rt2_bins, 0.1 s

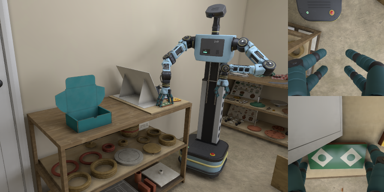R 569 -191 28, 0 0 -100, -95 33 0, 112, tips 18 -66 132, 19 66 131, -19 66 131, -19 -66 131. L 303 165 90, 1 0 -100, 0 100 0, 34, tips 18 25 131, 19 -25 131, -19 -24 131, -19 24 131. Base. Camera 2036 520 565, -82 -50 -28, -53 85 2

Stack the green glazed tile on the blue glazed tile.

0 128 128 128 128 128 128 0 128 128 128 128 128 128 128 128 128 128 128 128 128 128 128 128 128 128 178 128 128 128 128 128 128 128 128 128 128 128 128 128 128 128
